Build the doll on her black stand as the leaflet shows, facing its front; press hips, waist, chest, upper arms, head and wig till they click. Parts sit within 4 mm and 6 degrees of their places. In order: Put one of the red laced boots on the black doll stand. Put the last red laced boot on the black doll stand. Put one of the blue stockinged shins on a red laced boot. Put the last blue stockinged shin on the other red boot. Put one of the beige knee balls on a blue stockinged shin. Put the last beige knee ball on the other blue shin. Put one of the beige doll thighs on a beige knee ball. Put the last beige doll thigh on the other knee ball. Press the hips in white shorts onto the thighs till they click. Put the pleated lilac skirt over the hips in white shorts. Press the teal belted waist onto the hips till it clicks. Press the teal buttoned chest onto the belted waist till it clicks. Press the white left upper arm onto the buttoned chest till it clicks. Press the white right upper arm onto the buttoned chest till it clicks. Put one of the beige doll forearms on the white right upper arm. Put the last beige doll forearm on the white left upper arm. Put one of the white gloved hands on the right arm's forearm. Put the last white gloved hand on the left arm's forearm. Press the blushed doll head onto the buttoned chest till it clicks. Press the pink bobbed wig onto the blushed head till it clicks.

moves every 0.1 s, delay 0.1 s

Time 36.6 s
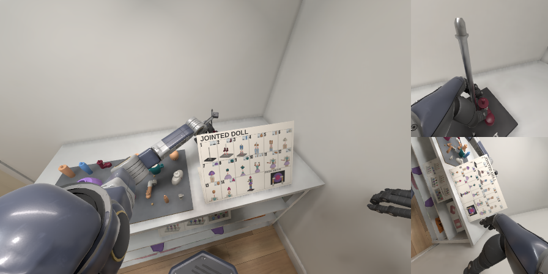C542 R614588270527594521439500579096t515488623i521606624m504606625r487607622l472604602e612596190 L514636405553584512523500403015t515471624i524440626m507441625r490457556l478458551e435603318

L499508499
L499509499
L499507499
L499504499i497511496
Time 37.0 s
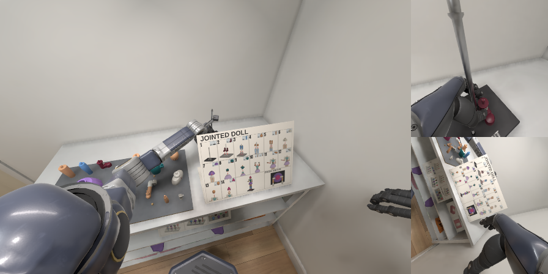C542 R614588270527594521439500579096t515488623i521606624m504606625r487607622l472604602e612596190 L514639405553584513523500403015t515471624i524440626m507441625r490457556l478458551e436605317

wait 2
Lt502489497i499508497m500504498
Lt501496499i500503499m500501499
Lt500501500i500499500m500499500
Lt500502500i500498500m500498500
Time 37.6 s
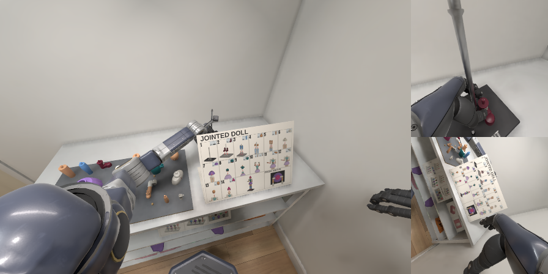C542 R614588270527594521439500579096t515488623i521606624m504606625r487607622l472604602e612596191 L514640405553584513522501403016t515472624i524439626m507441625r490457556l478458551e436605317

Lt500503500i500497500m500496500
Lt499504500i500496500m500495500
Lt499509500i500491500m500490500r500501502l500501504
Lt498509500r500502506l500501503
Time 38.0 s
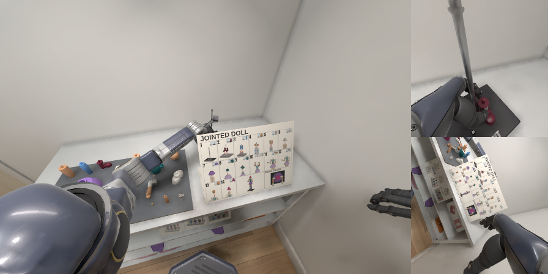C542 R614588270527594521439500579096t515488623i521606624m504606625r487607622l472604602e612596191 L514640405553584513523500403025t516474624i524434626m507435625r490458557l478459552e436605317

Lt498509500r500501504l501502506
Lt499503501i500499500l500501503
L498498499r500500502l500500503
L490493496t500499501l500500502
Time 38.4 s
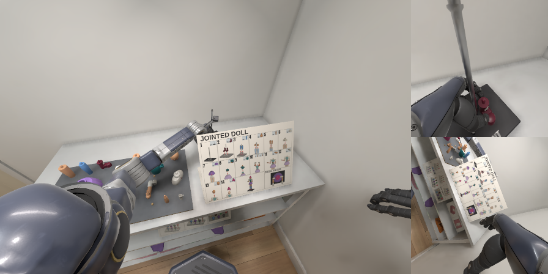C542 R614588270527594521439500579096t515488623i521606624m504606625r487607622l472604602e612596190 L513640404553584512523500403037t515481625i524429626m507429625r490459561l478460557e435605317

L480487494500501501500t500497500r500500502
L467486495500503506500t500496500r500500502e477493495
L456489497501505510500t500498500i500499500m500498501r500500502l501500501e473489496
L450493499500507513500r500500502e473487495
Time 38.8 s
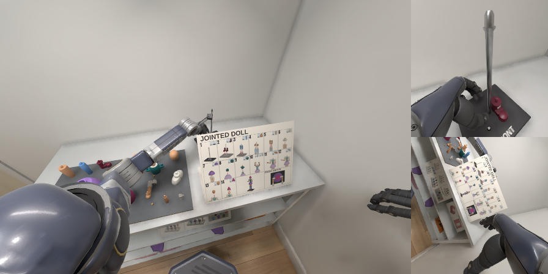C542 R614588270527594521439500579096t515488623i521606624m504606625r487607622l472604602e612596190 L500635403546588511518503402034t515478625i524429626m507429625r490459564l478461558e426603315

L448496500499509514500m500499500e475486494
L448497500500510513500r500501501l500500501e475487493
L448498500500510512500r500501501e476488491
L448498498500510511500e478488491
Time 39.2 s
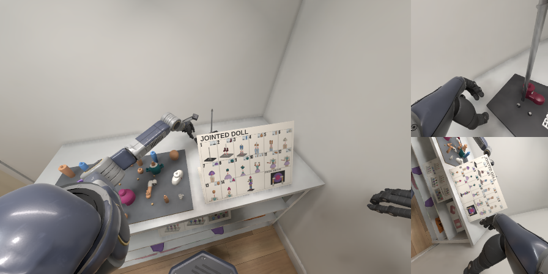C542 R614588270527594521439500579096t515488623i521606624m504606625r487607622l472604602e613596190 L476634403528596506503505400035t515478625i524428626m507428625r490460566l479461560e415597311

L447499496500510511500
L448500494500511511500
L448499492500512510500t500500499
L448499489501512510500e480493482
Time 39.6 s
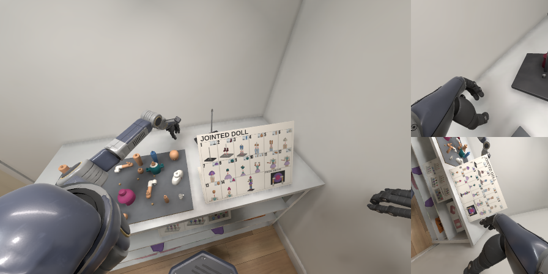C542 R614588270527594521439500579096t515488623i521606624m504606625r487607622l472604602e613596190 L453634401513599503486505401035t515478625i524428626m507428625r490460566l478461560e405594305

L449499486502513510500e480494480
L450498483502514509500e482497477
L451498481502514509500e484498475
L452498479504514509500e485500473
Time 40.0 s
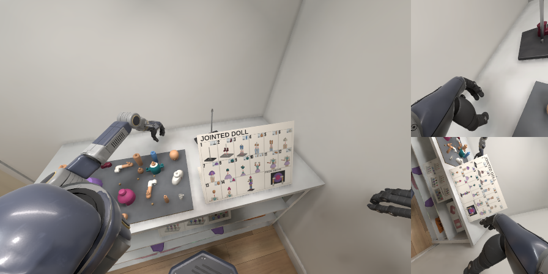C542 R614588270527594521439500579096t515488623i521606624m504606625r487607622l472604602e613596191 L430634395500600505466505406035t515478624i524428626m507428625r490460566l478461560e397593294

L453499476505514509500e486502470
L454498473505514509500e488503468
L456497472506515510500e490504468
L459497471507515510500e493506467
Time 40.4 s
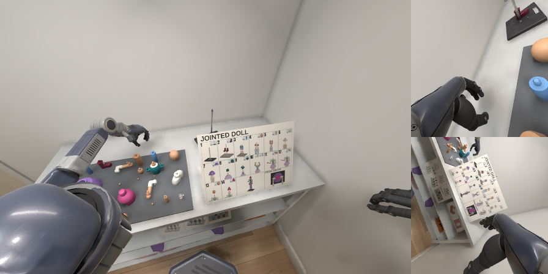C542 R614588270527594521439500579096t515488623i521606624m504606625r487607622l472604602e613596191 L409633384488598515445506417035t515478624i524428626m507428625r490460566l478461560e391594280

L462498470508514510500e495507466
L464497470508513510500e498507467
L466498470508513510500e501508468
L469497472509512511500e509518473
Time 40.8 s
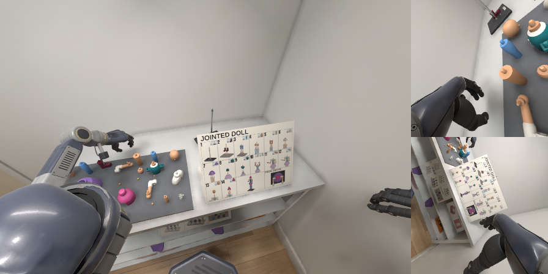C542 R614588270527594521439500579096t515488623i521606624m504606625r487607622l472604602e613596191 L392632372478592531428507431035t515478624i524428626m507428625r490460566l478461560e390598265

L470497473510511511500e524538485
L471499474509511511500e532544496
L472501475509510511500e529535501
L474501479507508510500e520521502
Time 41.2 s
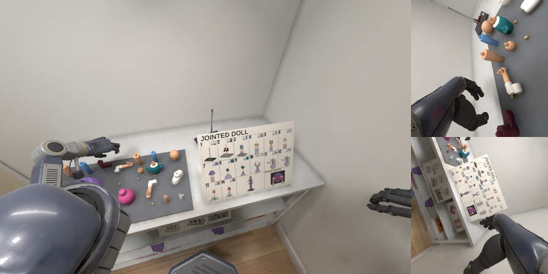C542 R614588271527594521439500579096t515488623i521606624m504606625r487607622l472604602e613596191 L378631362470582549417504444035t515478624i524428626m507428625r490460566l478461560e402614260

L475502483505506508500e512511503
L478503488503503505500e506505505
L482503493e503502507
L490502496e501501505
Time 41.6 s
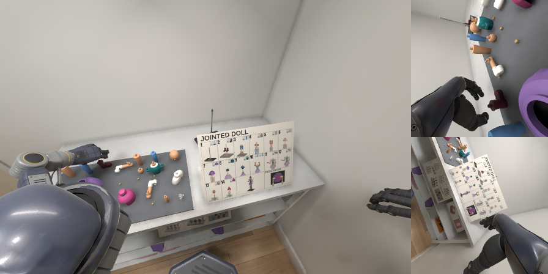C542 R614588271527594521439500579096t515488623i521606624m504606625r487607622l472604602e613596191 L369632357467576555414500449035t515478624i524428626m507428625r490460566l478461560e405617262

hold
hold
hold
hold
hold
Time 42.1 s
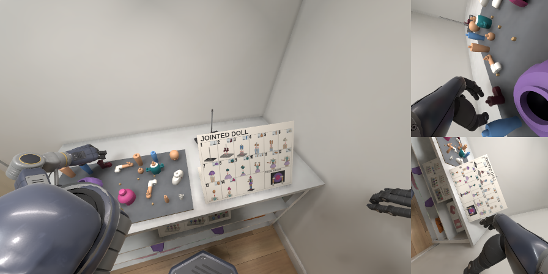C542 R614588271527594521439500579096t515488623i521606624m504606625r487607622l472604602e613596191 L368632356467577555414500449035t515478624i524428626m507428625r490460566l478461560e405617263

hold
L501500500
hold
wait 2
L501507499e505505503
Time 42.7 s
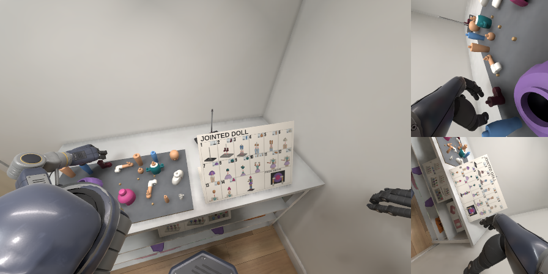C542 R614588271527594521439500579096t515488623i521606624m504606625r487607622l472604602e613596191 L368632357467577555414500449035t515478624i524428626m507428625r490460566l478461560e405617263

L501514499e511509506
L500516499e512509508
L500516499e511508508
L500512499e509506506
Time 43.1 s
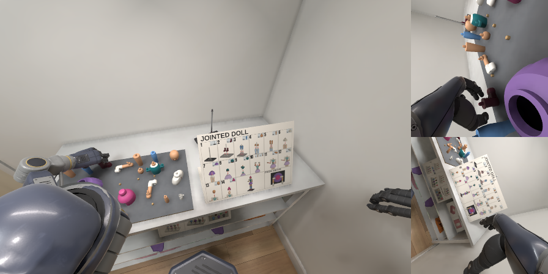C542 R614588270527594521439500579096t515488623i521606624m504606625r487607622l472604602e613596191 L368639356467577555414500449035t515478624i524428626m507428625r490460566l478461560e410621266

L500506499e505504505
Li500499500
Li500499500
hold
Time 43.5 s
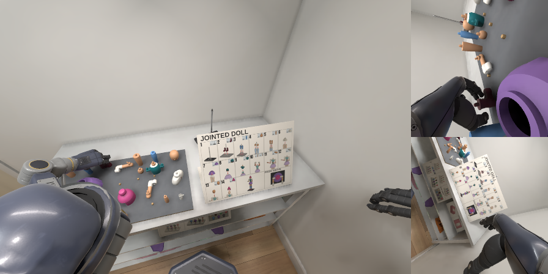C542 R614588271527594521439500579096t515488623i521606624m504606625r487607622l472604602e613596191 L368640357467576555414500449035t515478624i523428625m507428625r490460566l478461560e412622267

Lt500496500i500505500m500505500
hold
Lm500505500
Lt500497500i501505500m500505500
Lt500497500i501505500m500505500
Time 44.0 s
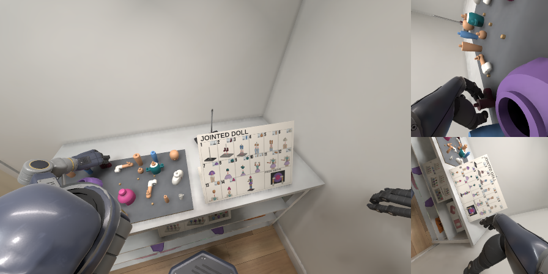C542 R614588271527594521439500579096t515488623i521606624m504606625r487607622l472604602e613596191 L368640356467577555414500449026t515475624i523433625m507433625r490460566l478461560e412622267

Lt500497500i501505500m500505500
Lt500497500i500505500m500505500
Lt500501500i500505500m500505500
Li500506500m500501500
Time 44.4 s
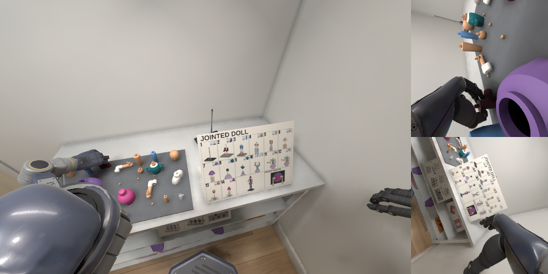C542 R614588271527594521439500579096t515488623i521606624m504606625r487607622l472604602e613596191 L368640357467577555414500449019t515473624i524438626m507439626r490460566l478461560e412622267

Lt500496499i500501499m499501499
Lt501488498i500501499m499502499r500500498l500500498
Lt501482496i499504498m499506497r500500497l501500497
L500498499
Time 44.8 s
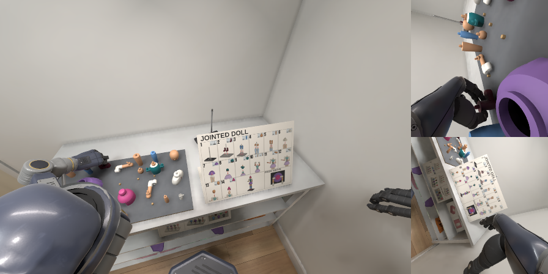C542 R614588271527594521439500579096t515488623i521606624m504606625r487607622l472604602e613596191 L368640356467577555414500449017t515472624i524439625m506440625r490460565l478460559e412622267

L500493500i499507498m500507497r500500497l501499497e500499504
L500486500t501488497m500506498r500500497e500498507
L500481499t501491498i499506498m500505498l500500498e499498509
L500483499r500500497l500500498e499498508
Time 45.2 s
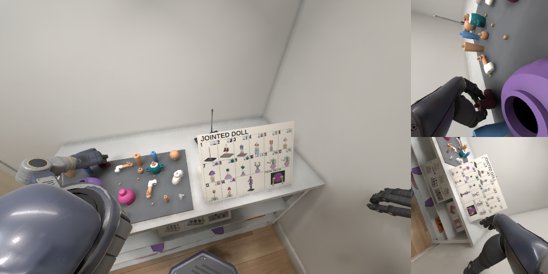C542 R614588270527594521439500579096t515488623i521606624m504606625r487607622l472604602e613596191 L368637356467577555414500449016t515471624i524439625m506440625r490460561l479460555e412622269

L500491499l500500498e499499505
Lr500499497l500499498
hold
Ll500499498
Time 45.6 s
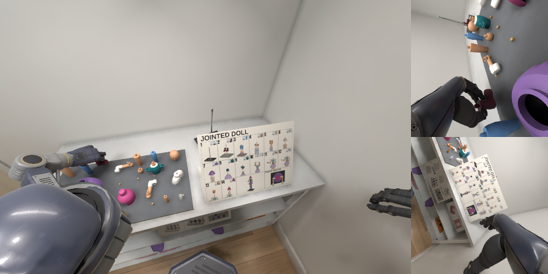C542 R614588270527594521439500579096t515488623i521606624m504606625r487607622l472604602e613596191 L368633356467577555414500449016t515471624i523439625m506440625r490459558l478459553e412621270

L501493499500503500500
L502482500500507500500t502490497r500499499e492492510
L506473501500511500500e489488515
L512471503500515499500
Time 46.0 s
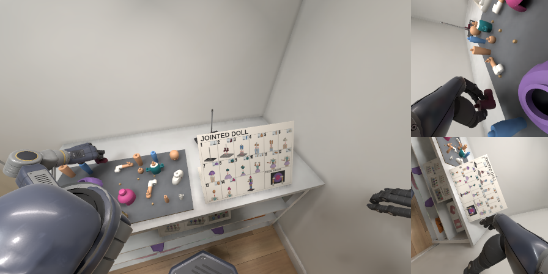C542 R614588270527594521439500579096t515488623i521606624m504606625r487607622l472604602e613596191 L370626357472577558409500457016t515471624i523439625m506441625r490459557l478459551e409618274

L518473505500517499500r499499499
L523477507500518500500e487485509
L527482508500519500500e489486509
L530485509500519499500
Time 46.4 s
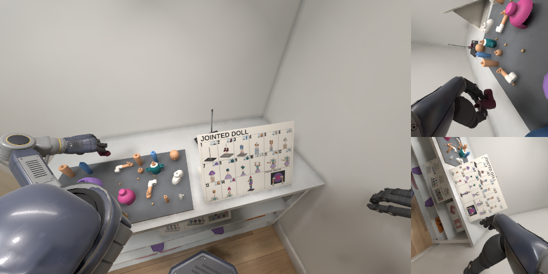C542 R614588270527594521439500579096t515488623i521606624m504606625r487607622l472604602e613596191 L381616360490577563401500484016t515471624i523439625m506441625r490458556l478458551e403612279

L533488510500519499500
L535491511500519500500
L537493512501518500500e497491512
L539495513500518499500e493488507
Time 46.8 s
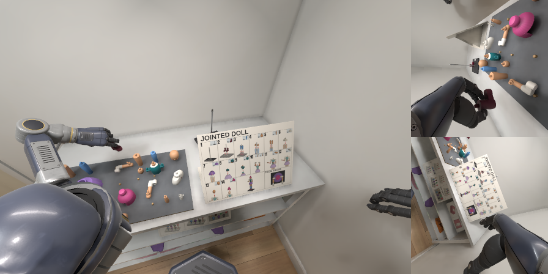C542 R614588270527594521439500579096t515488623i521606624m504606625r487607622l472604602e613596191 L397612365508577563401500513016t515471624i523439625m506441625r490458556l478458551e402608285

L541497513500519499500e492485508
L543499514500519499500e494485511
L545501515500518499500e499487517
L547502516500518500500e506491523
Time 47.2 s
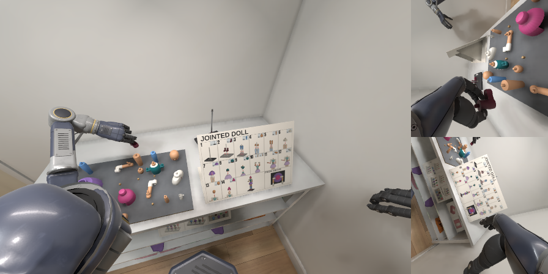C542 R614588270527594521439500579096t515488623i521606624m504606625r487607622l472604602e613596191 L417612371527577558408501540016t515471624i523439625m506441625r490458556l478458551e400601290

L549503516501518500500e512493527
L550505516501517499500e515495528
L550506516500515499500
L549506516500514500500
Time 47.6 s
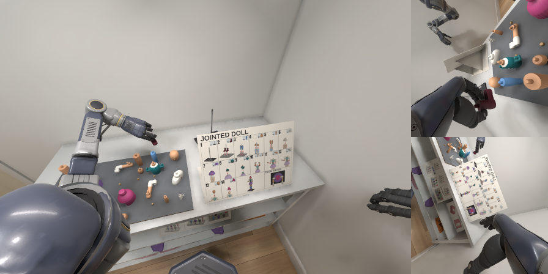C542 R614588270527594521439500579096t515488623i521606624m504606625r487607622l472604602e613596191 L440614378541577549422502562016t515471624i523439625m506441625r490458556l478458551e406598302

L549507516500512500500
L549509516500509500500
L550510516500505500500
L550511515e522499516
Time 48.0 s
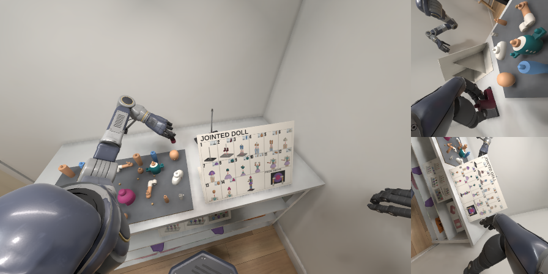C542 R614588270527594521439500579096t515488623i521606624m504606625r487607622l472604602e613596190 L462618385547577542432502573016t515471624i523439625m506441625r490458556l478458551e417597313

L549512514
L549512515t501488497m500506498r500499500
L549513515t501486496i499507498
L548514515t501485496m500507497
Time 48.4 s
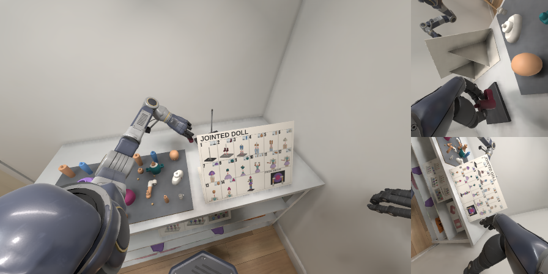C542 R614588270527594521439500579096t515488623i521606624m504606625r487607622l472604602e613596190 L485625392547577542432502573016t515471624i523439625m506441625r490457556l478458551e428596320

L544515513501500500500
L537514511
L529512509
L520511506
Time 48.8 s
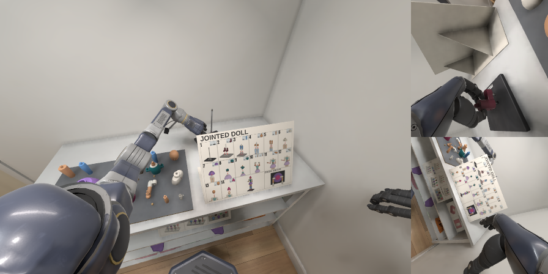C542 R614588270527594521439500579096t515488623i521606624m504606625r487607622l472604602e612596190 L502631397547577542432502573015t515471624i523439625m507441625r490457556l478458551e441594325

L511508503t501488497m499505498
L504503501t501491498i499505499
L500500499
hold
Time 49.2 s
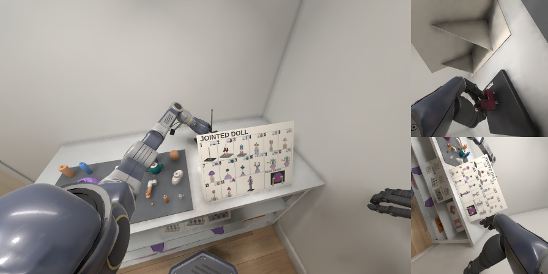C542 R614588270527594521439500579096t515488623i521606624m504606625r487607622l472604602e612596190 L505634398547577543432502573016t515471624i523439626m506441625r490457556l478458551e444594326

Lm500504498
hold
hold
L501502499
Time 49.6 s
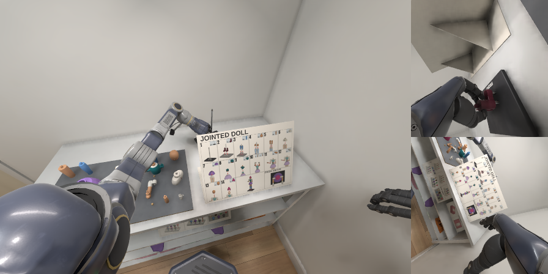C542 R614588270527594521439500579096t515488623i521606624m504606625r487607622l472604602e612596190 L505634398547577543432502573016t515471624i523439626m506441625r490457556l478458551e443594326

L502505500
L501507500
L499508500
L499510499t502489497i500506498m500505498
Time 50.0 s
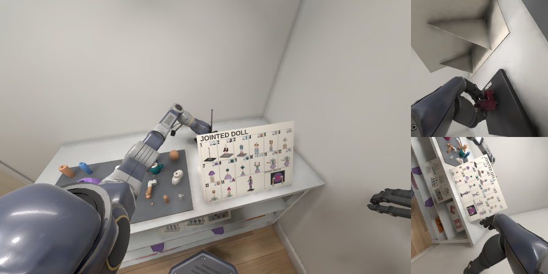C542 R614588270527594521439500579096t515488623i521606624m504606625r487607622l472604602e612596191 L506636399548577543432502573016t514471624i523439626m506440625r490457556l478458551e445594326

L498512499500500500500t503488497m499507497
L497512500t504487497i500506498m499508497
Lt502488497m499507497
Lt502486496
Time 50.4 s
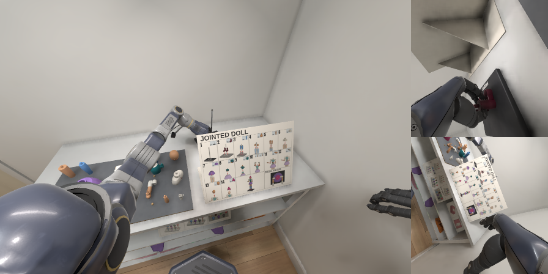C542 R614588270527594521439500579096t515488623i521606624m504606625r487607622l472604602e612596191 L506639399548577543432502573016t516471624i524440625m506441625r490457556l478458551e446595326

Lt501485496i499507498
Lt501489498i499505499m500505498
Lt500496499i500502499m500502499
Lt500501500i500499500m500499500
Lt500502500i500498500m500498500
Lt500503500i500496500m500497500
Lt500504500i500495501m500496500
Lt500506500i500489501m500491500r500502503l500501501
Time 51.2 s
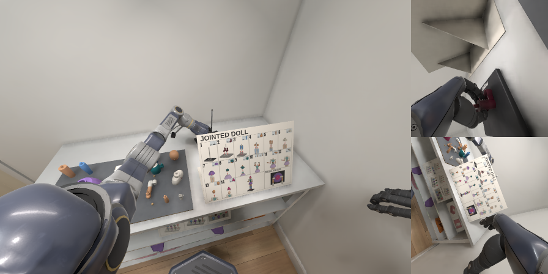C542 R614588270527594521439500579096t515488623i521606624m504606625r487607622l472604602e612596191 L506639399548577543432502573021t515474624i523438625m506438625r490457556l478458551e446595326

Lt500503500i501488501m500492500r500503504l501502505
Lt500501500i501488500r500502506l500501504
Lt500499500i501491500l500501503
L499500498r500500502l500500502
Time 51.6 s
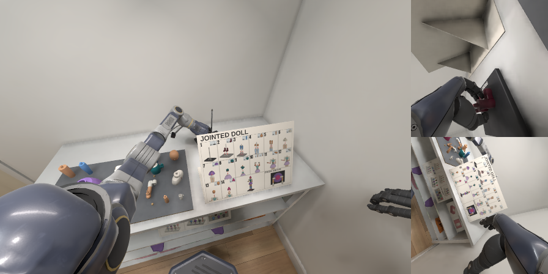C542 R614588270527594521439500579096t515488623i521606624m504606625r487607622l472604602e612596190 L506639399548576543432502573033t515478624i523429625m506430625r490460561l478460555e446595326

L497496496498497503500r500500502
L492493494496494507500r500500502l501500502
L486490493495492509500i501503500r500500502
L480489493495489511500i500505500r500500502l500500502
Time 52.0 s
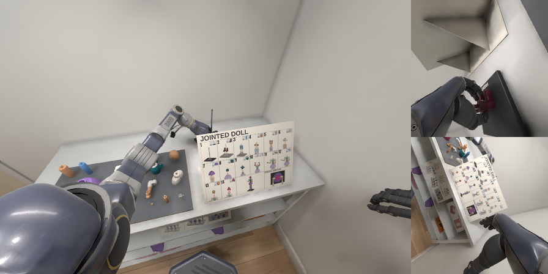C542 R614588270527594521439500579096t515488623i521606624m504606625r487607622l472604602e612596190 L503637397540581542427500569036t515477624i524423625m506430625r490460564l478460557e441596324

L475491494494488512500i500505500r500500502l500500502
L471493494494487511500t500503500i499500500m501496500
L469495495495486511500
L467496494495486511500i500498500e480497494
